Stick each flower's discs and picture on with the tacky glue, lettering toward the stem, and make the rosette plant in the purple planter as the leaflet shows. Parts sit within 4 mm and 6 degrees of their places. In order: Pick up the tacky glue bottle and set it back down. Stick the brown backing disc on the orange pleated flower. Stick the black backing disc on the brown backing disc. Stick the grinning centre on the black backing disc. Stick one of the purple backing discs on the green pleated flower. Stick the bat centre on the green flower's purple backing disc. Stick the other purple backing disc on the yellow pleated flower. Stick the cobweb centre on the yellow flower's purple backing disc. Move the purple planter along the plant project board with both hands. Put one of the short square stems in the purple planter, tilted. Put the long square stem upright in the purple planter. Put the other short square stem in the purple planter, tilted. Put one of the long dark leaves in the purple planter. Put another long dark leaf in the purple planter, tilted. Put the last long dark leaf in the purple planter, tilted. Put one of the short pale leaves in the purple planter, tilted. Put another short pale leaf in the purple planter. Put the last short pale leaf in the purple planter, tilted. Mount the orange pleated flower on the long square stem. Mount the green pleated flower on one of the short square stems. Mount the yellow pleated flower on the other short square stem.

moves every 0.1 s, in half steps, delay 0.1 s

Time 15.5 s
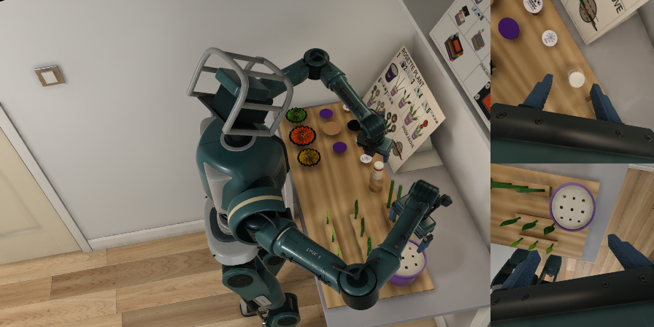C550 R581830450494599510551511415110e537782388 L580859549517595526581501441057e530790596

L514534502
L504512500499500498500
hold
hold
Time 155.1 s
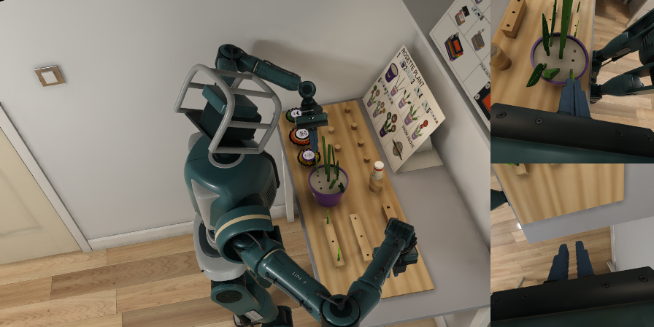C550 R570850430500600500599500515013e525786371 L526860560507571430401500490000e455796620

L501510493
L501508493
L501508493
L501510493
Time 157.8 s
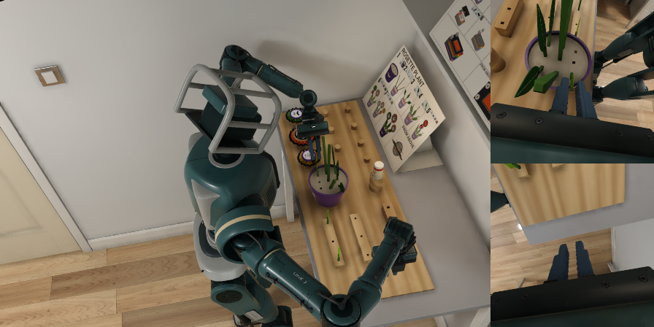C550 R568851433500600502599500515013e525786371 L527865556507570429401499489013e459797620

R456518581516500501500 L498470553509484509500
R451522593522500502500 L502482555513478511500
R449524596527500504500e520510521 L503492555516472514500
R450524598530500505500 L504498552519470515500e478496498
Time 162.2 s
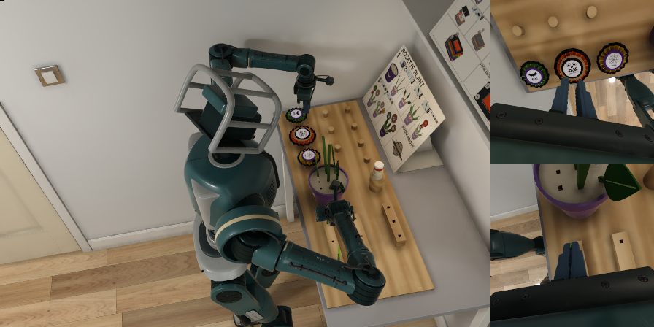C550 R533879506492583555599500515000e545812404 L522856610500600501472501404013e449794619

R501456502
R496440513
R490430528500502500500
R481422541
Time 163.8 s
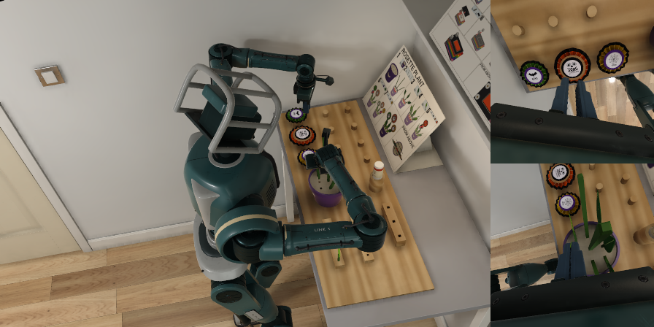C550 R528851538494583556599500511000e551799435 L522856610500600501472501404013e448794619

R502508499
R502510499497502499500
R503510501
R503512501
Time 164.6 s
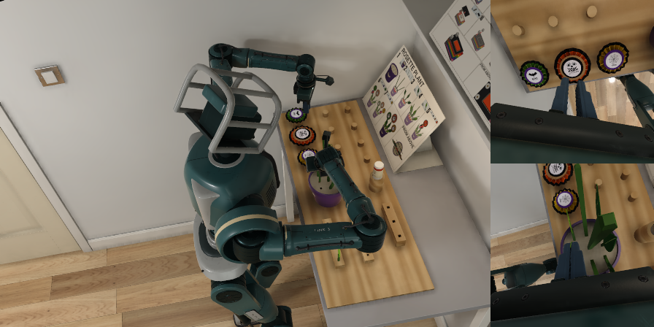C550 R529855538495583555599500510000e551801435 L522856610500600501472501404013e448794619

R500510500
R500512500
R500512500
R500512500
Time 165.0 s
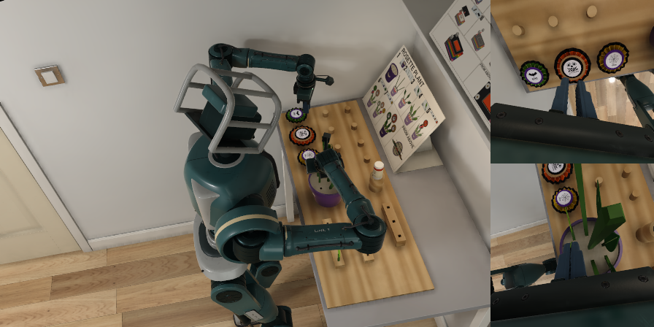C550 R529857538495583555599500510000e551802435 L522856610500600501472501404013e448794619

R500510500
R500512500
R500512500
R500510500
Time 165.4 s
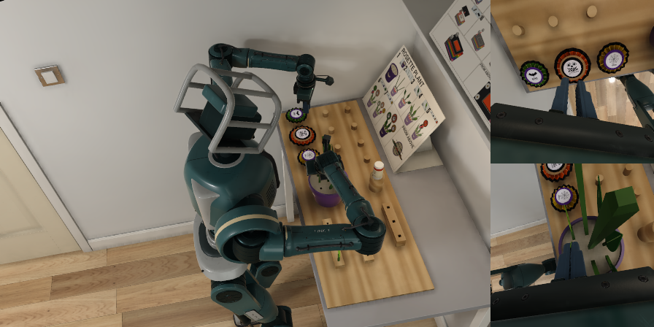C550 R529859538494583555599500510000e551804435 L522856610500600501472501404013e448794619

R500510500
R500510500
R500512500
hold
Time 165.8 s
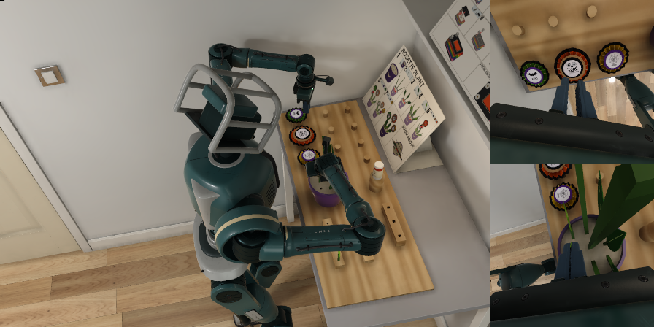C550 R529861538495583555599500510000e550805436 L522856610500600501472501404013e448794619

R500506500
hold
hold
R500500500
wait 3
R500500500500500500513
hold
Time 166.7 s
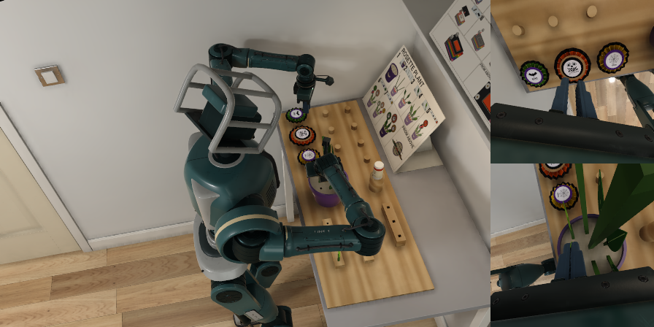C550 R529861538495583555599500510000e550806436 L522856610500600501472501404013e448794619

hold
hold
R500494496
R503478485
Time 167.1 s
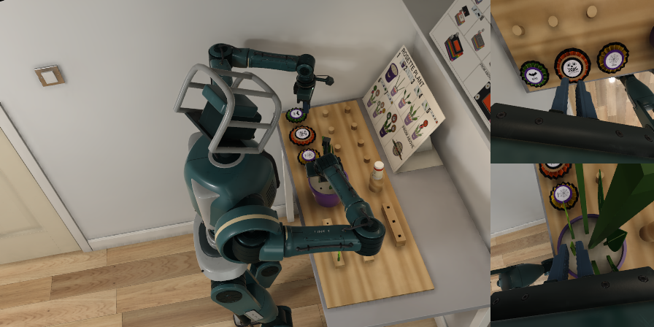C550 R529862538495583555599500510013e550806436 L522856610500600501472501404013e448794619

R504466473
R501468468499500498500
R497480459496500500504
R495494437493498499500
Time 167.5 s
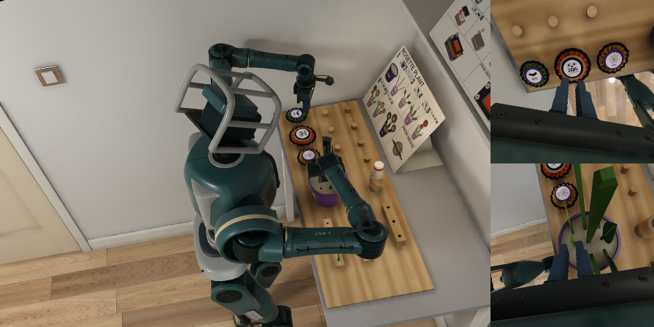C550 R529856533495583555599499510013e551802431 L522856610500600501472501404013e448794619

R494506415488498499500
R496516401486498498500e495484426
R502522395486498498500e490484420
R513524394485498497500e485486418
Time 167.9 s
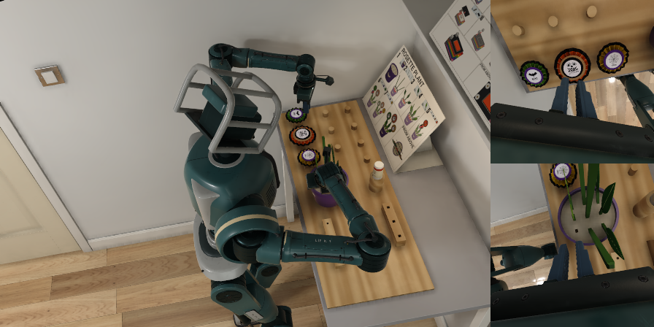C550 R528857517495587549599499511017e551800419 L522856610500600501472500404013e448794619

R523524396483498498500e480488418
R531520398486498498500e474484419
R533520399488498499500
R533518398490498498500
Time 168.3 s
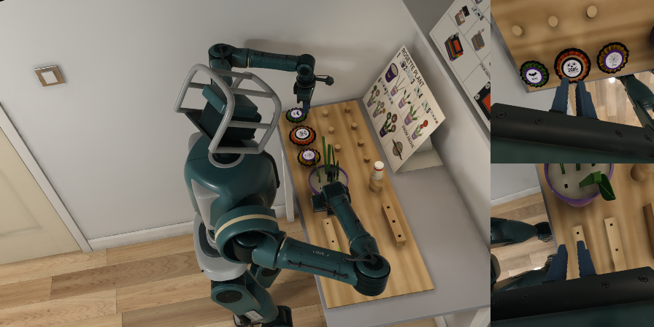C550 R532861495496592540599499512017e546797401 L522856610500600501472500404013e448794619

R528518398490498498500
R523518400490498498500
R517518410491498500500
R511516434494500501500
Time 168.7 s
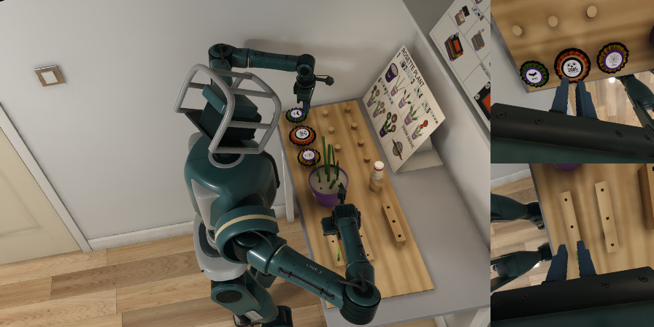C550 R537865475496594534599499514017e537796383 L522856610500600501472500404013e448794619

R506514459496500500500
R503508480
hold
R500500500
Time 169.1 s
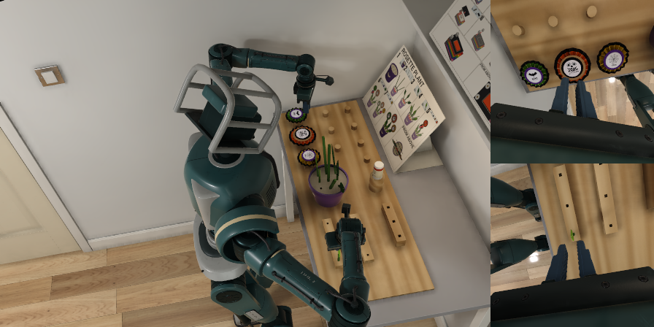C550 R539867465496595531599499514017e530796376 L522856610500600501472500404013e448794619

hold
R500510504498500501500
R497534513e517510520
R495554521e524518528
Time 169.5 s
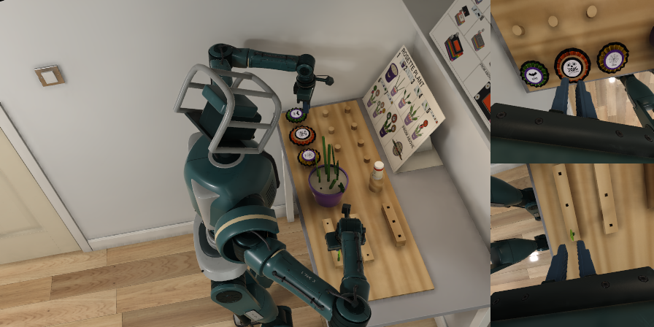C550 R539869465496595531599500514017e531796376 L522856610500600501472501404013e448794619

R495558521
R497548515
R499526507500500500500
hold
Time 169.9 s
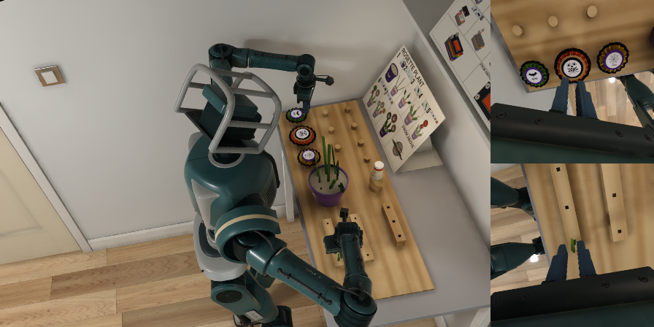C550 R538879469496595530599500514017e535801382 L522856610500600501472501404013e448794619

hold
R500498500500500500483
hold
hold
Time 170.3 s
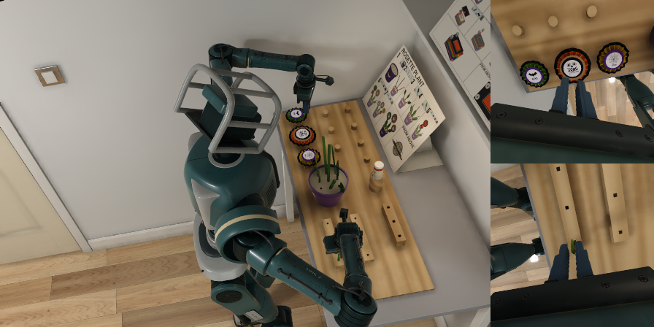C550 R538880469495595530599500514007e535802382 L522856610500600501472501404013e448794619

hold
R500492500
R500474500
R502458508504500500500
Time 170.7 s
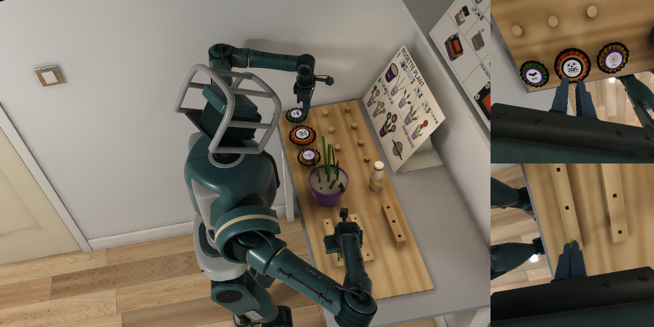C550 R538878469496595530599500514000e535801382 L522856610500600501472501404013e448794619

R502454526514502502500
R501454549522502502500
R498450571529502503500
R493442587534502505500
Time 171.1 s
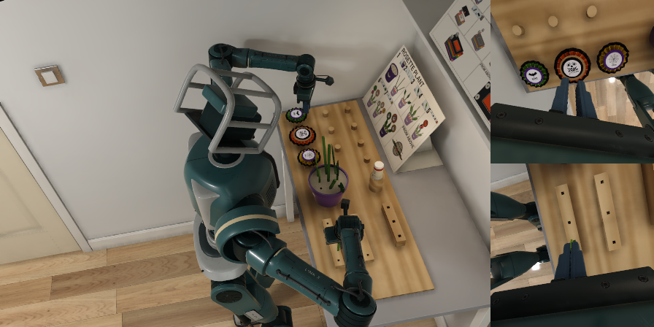C550 R538869476495591540599499513000e535799381 L522856610500600501472501404013e448794619

R486438591537502506500e514506518
R480438587537502506500e515506524
R477444586539500505500e514512522
R477458586539500505500e514528527
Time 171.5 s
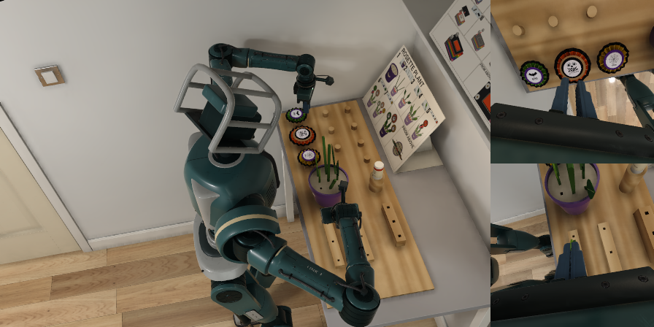C550 R535856494493578562599500512000e538800385 L522856610500600501472501404013e448794619

R482482586537502506500e514546536
R487504579532502506500e511554539
R490522564524502503500e507554535
R496526540516502501500e502540526
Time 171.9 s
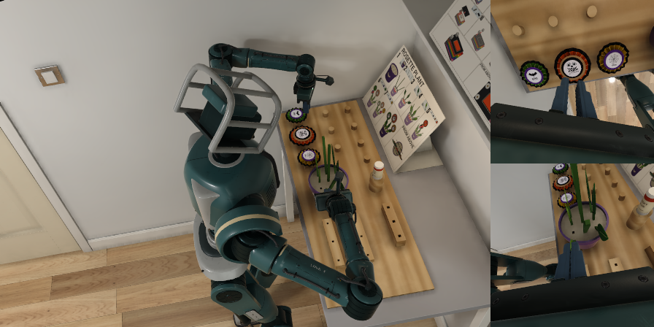C550 R532854511490560579599501511000e541808393 L522856610500600501472501404013e448794619

R498518519e499524512
hold
hold
hold
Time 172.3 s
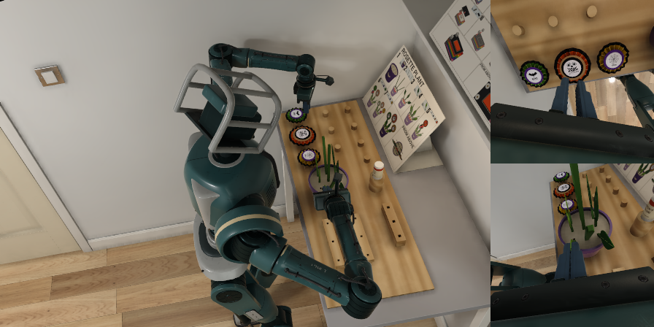C550 R531856515491556582599500511000e541813396 L522856610500600501472501404013e448794619

R500500500
R501502502
R498504505
R497508506
R497508506
R497508506
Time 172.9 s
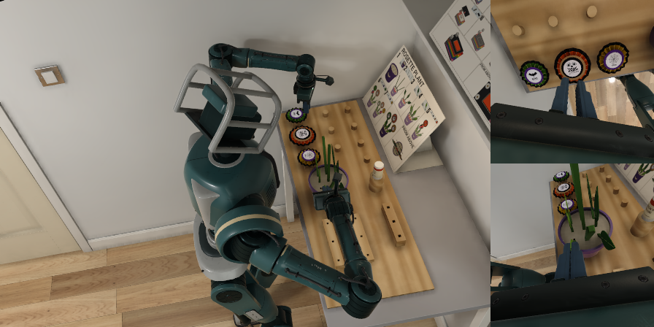C550 R531857516491556582599500511000e541814397 L522856610500600501472501404013e448794619

R497508508500502500500
R497508508
R497508508
R499510507
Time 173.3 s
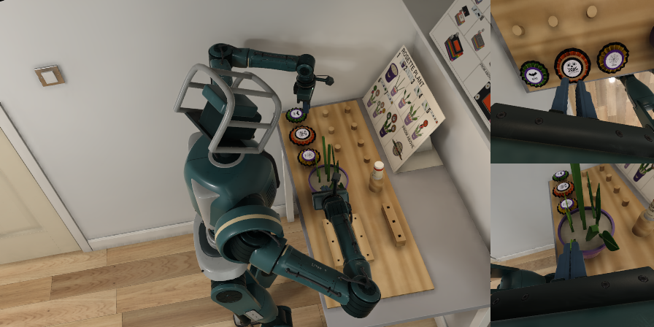C550 R531859517492557582600500510000e541817398 L522856610500600501472501404013e448794619

R499510507
R498510505
R499510507
R499510507
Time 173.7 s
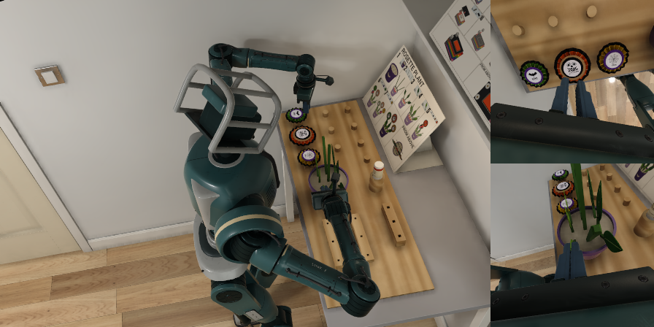C550 R530861518492556582600500510000e541819400 L522856610500600501472501404013e448794619

R499510507
R499510507
R499510507
R499508507
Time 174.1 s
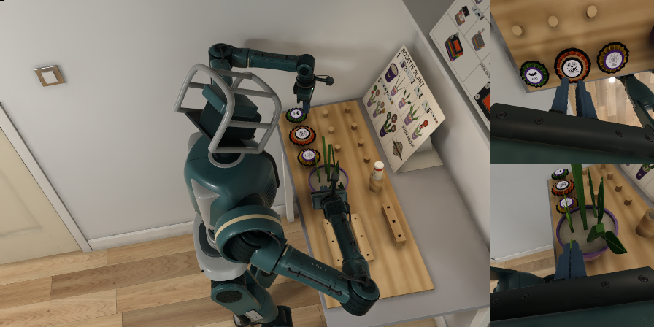C550 R530863520492556582600500510000e541820401 L522856610500600501472501404013e448794619

R499508507
R499510507
R499510507
R500508504
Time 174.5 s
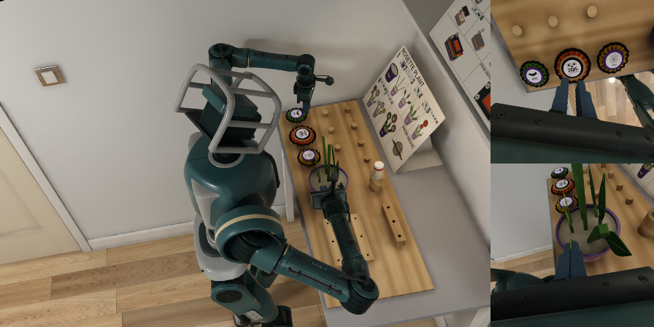C550 R530865522492556582600500510000e541822403 L522856610500600501472501404013e448794619

hold
hold
R500500500
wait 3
R501500502500500500513
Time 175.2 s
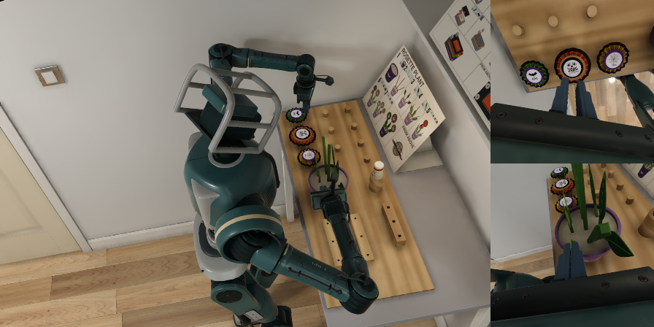C550 R530865522492556582600500510000e541822403 L522856610500600501472501404013e448794619

hold
hold
R500500500
hold
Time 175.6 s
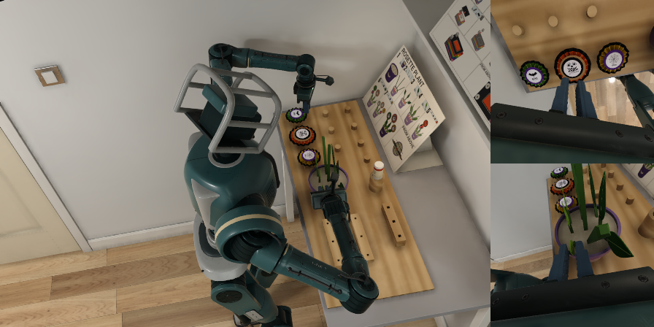C550 R530865522492556582600500510013e541822403 L522856610500600501472501404013e448794619

R502492486
R504476464
R513468439493500499500
R524470420483500498537
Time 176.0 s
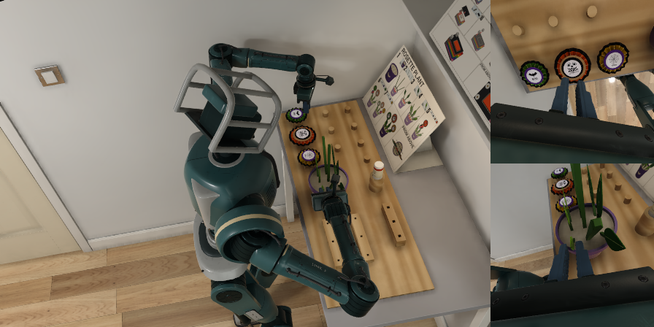C550 R531862517492557582600500510013e541820400 L522856610500600501472500404013e448794619

R539478406473498496500
R547484395466498495500
R551488390463498494500
R554490387461498495500
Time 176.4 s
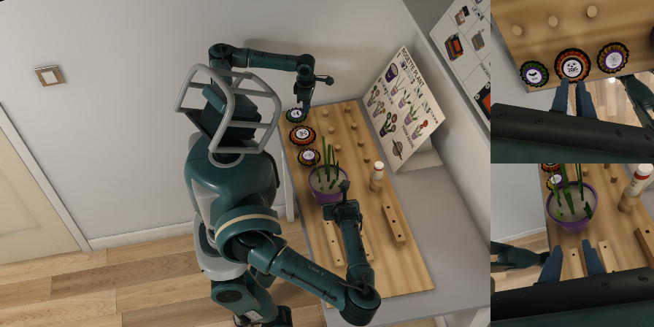C550 R538858497494572569599499510037e539804388 L522856610500600501472500404013e448794619

R554492387461498495500
R554490387459498494500e474454464
R555490384459498494500e475458473
R555488384459498494500e477464478
